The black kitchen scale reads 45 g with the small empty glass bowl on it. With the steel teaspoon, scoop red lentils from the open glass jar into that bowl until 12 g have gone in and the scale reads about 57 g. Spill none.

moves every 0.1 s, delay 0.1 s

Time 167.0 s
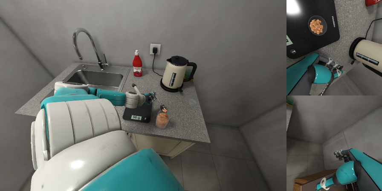C550 R596536235500600500585500552063t510492581i514569582m503570583r492570580l481569568e572533183 L513603334586498552507401485000t512473582i515465583m503467583r492467579l482470572e442561297 E554549

Le504491509
Le504489510
L493501503497498499500
L486504508494497497500
L480505512494495497500
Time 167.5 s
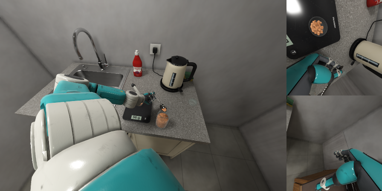C550 R596536235500600500585500552063t510492581i514569582m503570583r492570580l481569568e572533183 L512604336585499553506401488000t512473582i515465583m503467583r492467579l482470572e443557300 E554549

L476504515495495498500
L472504518497494499500
L468504521499492499500t499489495m500508496
L463506524500491500500
L460510527501491501500
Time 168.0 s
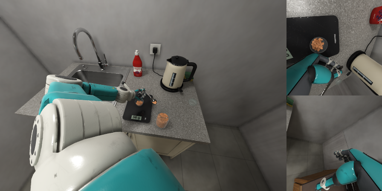C550 R596536235500600500585500552063t510492581i514569582m503570583r492570580l481569568e572533183 L497607346578500563504400495000t511474582i515465583m502467583r492467579l482470572e440556297 E554549

L458514528502491501500
L459517527502491501500
L462518525503491502500
L466519522504492504500
L477514514507495506500
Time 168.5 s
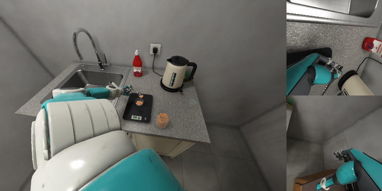C550 R596536235500600500585500552063t510492581i514569582m503570583r492570580l481569568e572533183 L476616362567499574508401491000t511474582i515465583m501467583r492467579l482470572e442564294 E554549

L489507505510498509500
L497499499512499511500
L500492497513499512500
L502489496514500512500
L503487495515500512500
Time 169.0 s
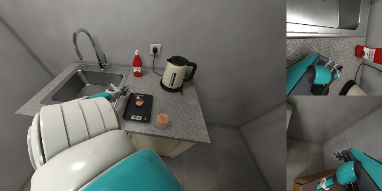C550 R596536235500600500585500552063t510492581i514569582m503570583r492570580l481569568e572533183 L473616365565494576527409470000t510474582i515465583m501467583r492467579l482470572e445573289 E554549

L503486494515500512500
L503485493515500512500
L505485492514500512500i499508497m502508495
L506486492514500512500
L506486491515500512500
